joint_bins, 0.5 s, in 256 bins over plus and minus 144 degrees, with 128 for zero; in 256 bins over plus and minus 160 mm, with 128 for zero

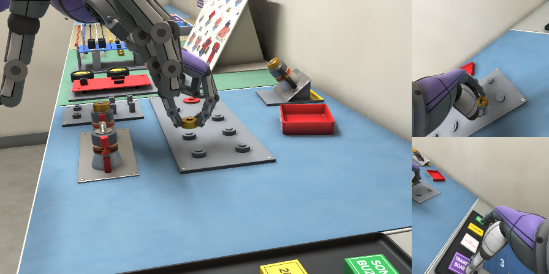R joints 45 118 17 118 107 -67 35, 450 -316 210, 0 0 -100, 100 0 0, 96, tips 15 -12 123, 21 106 124, 4 106 125, -13 107 122. L joints 146 31 -106 103 70 -70 77, 594 58 51, 0 0 -100, -100 0 0, 19, tips 14 -29 124, 24 -64 125, 7 -64 124, -10 -43 56. Torso joints 277. Base. Camera 457 -708 302, 20 92 -34, 97 -22 -4

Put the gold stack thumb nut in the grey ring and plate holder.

128 128 128 128 128 128 128 255 128 128 128 128 128 128 128 128 128 128 128 128 126 127 126 128 125 130 130 12 128 134 131 128 125 130 128 125 129 128 128 128 128 128 128 128
